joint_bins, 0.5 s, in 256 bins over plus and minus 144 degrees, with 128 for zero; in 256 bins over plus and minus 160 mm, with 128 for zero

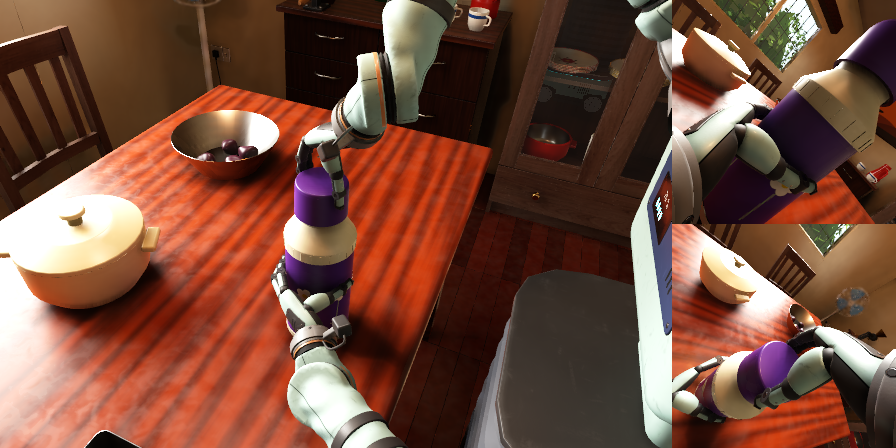R joints 127 35 -129 117 93 -69 157, 450 -117 283, 0 0 -100, 86 -51 -1, 69, tips 14 -2 105, 18 80 106, 3 79 105. L joints 19 3 -35 65 145 -28 -30, 446 -106 129, -6 -100 3, -100 6 0, 81, tips 13 11 103, 18 -98 98, 4 -99 101. Torso joints 329. Base. Camera 227 407 674, 28 -73 -63, -92 -38 4

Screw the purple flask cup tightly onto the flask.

129 121 127 120 148 123 137 227 127 104 128 129 145 128 128 137 129 128 128 128 128 128 128 128 255 128 128 128 128 128 128 128 128 128 128 128 128 128
